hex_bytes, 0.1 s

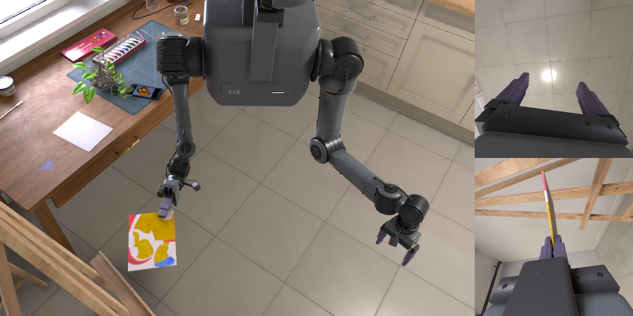R -214 1254 749, -19 0 -98, 0 100 0, 7. L 556 1251 630, -2 99 -16, -62 11 78, 94. Base. Camera 1344, 3 78 63, 100 -3 0

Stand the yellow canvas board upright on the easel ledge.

800800800800800800FFF8008008008008008000008397E1836
